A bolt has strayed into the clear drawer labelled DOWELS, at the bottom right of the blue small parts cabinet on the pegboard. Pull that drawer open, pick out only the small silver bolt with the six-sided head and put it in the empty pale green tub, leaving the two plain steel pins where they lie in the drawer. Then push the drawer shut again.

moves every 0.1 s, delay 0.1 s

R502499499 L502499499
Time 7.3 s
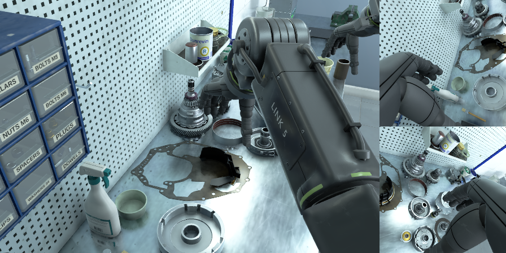C535 R584589443500600500463500593080t513490603i518589604m503590605r489590602l476588586e669539416 L513582371500600500537500407081t513510603i518411604m503410605r489410602l476412586e536565281

Lm500501500
Li498500500m500516499r500509501l500502501
Li497500500m500537488r500536496l502520506
Li496500500m501547468r502554473l505545497
Li497500500m502535463r502544457l506551473
Lr502520462l504533460
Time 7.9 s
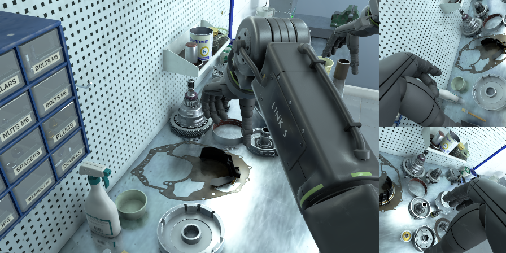C535 R584589443500600500463500593080t513490603i518589604m503590605r489590602l476588586e669539416 L513582371500600500537500407063t513510603i514411604m504459577r491464578l481457583e536565281

hold
Lm500501494l500500488
Li500501500r500499496l500499496
L499501499502499502500t500494501i500506501m500500497
L494504500504498504500t500489501i500511501e497509496
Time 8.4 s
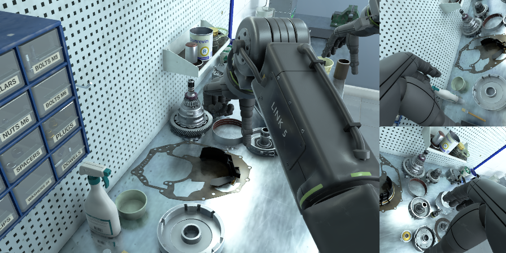C535 R584589443500600500463500593080t513490603i518589604m503590605r489590602l476588586e669539416 L513582371500600500537500407057t513509604i513416605m505464563r491466556l482467551e536565281

L484509500508495508500t500488501i500511500r500500499e492522491
L474515501513491513500t500487500e488535487
L464520501518488517500t500488500i500508499e491543483
L458524502521486521500t500488500i500511500e494547482
L454525503523485523500t500488500i500512500e502540482
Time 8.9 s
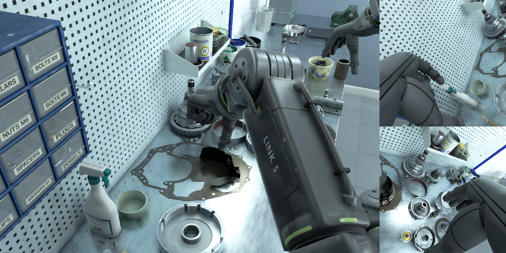C535 R584589443500600500463500593080t513490603i518589604m503590605r489590602l476588586e669540416 L501588372482597517546523414030t513490605i513432605m505464563r492466556l482467550e533577276

L454526504523485524500t500490500i500512500e505534484
L454527505523485524500t500492500i500512500e503532487
L454528505523486524500t500491500i500505500e493543493
L454527506524486524500t500497500i500505500e483556500
Re499499499 L453527507524486525500t500496500e476564508
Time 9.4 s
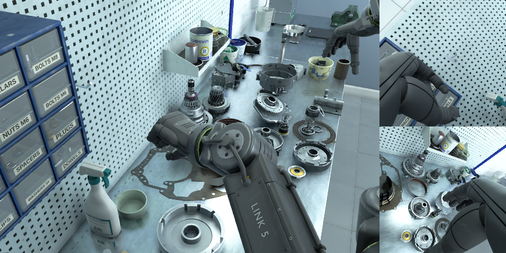C535 R584589443500600500463500593080t513490603i518589604m503590605r489590602l476588586e669539416 L480599375449577538548562438010t513477605i513445606m505464563r492466556l482467550e532593272

L452526509524485525500t500499499i500503499
L452525510524485525500t501488497i502512496m500500498r500500499l500500498
R502500500 L454523512524485524500t500498500i500501500m500499500r500500499l500500499
L456521513523485523500t500493498i500506498m500500499
L461518513520487520500t501486494i502513494m500500498r500500498l501500498
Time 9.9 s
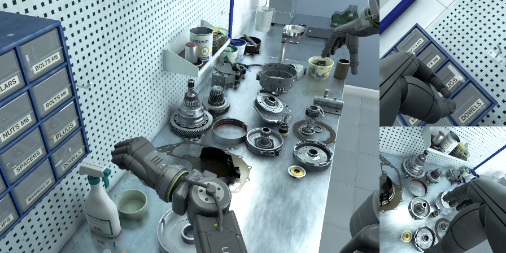C535 R584589443500600500463500593080t513490603i518589604m503590605r489590602l476588586e669539416 L459608378420542544532591473000t513471603i514452604m505463562r492466555l482467549e522619280

L467514513516489518500t499503501i499496501m500500501r500500501l501500501
L475509510512492514500r500500501
L483505507509494510500e481497521
L491502504506497506500e487493513
hold
